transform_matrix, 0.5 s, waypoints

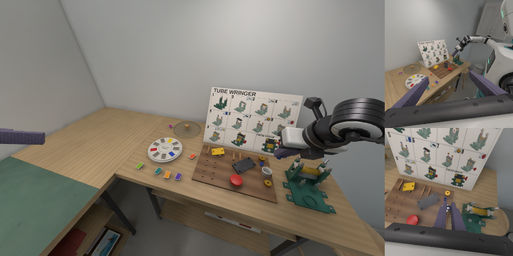R 511 -274 141, 50 -4 -87, -9 -100 0, 13. L 261 299 341, 44 -82 -38, -80 -54 25, 128. Base. Camera 157 9 488, 81 9 -58, 11 -99 0
right matrix: 0.862 -0.093 0.498 0.511 -0.083 -0.996 -0.042 -0.274 0.500 -0.005 -0.866 0.141; gripper: 0.013
left matrix: 0.409 -0.802 0.436 0.261 -0.192 -0.543 -0.818 0.299 0.892 0.251 -0.376 0.341; gripper: 0.128
base: 0.000 0.000 0.000

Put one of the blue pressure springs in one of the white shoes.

right matrix: 0.853 -0.161 0.496 0.505 -0.137 -0.987 -0.084 -0.393 0.503 0.004 -0.864 0.155; gripper: 0.000
left matrix: 0.409 -0.802 0.436 0.261 -0.193 -0.543 -0.817 0.299 0.892 0.250 -0.377 0.341
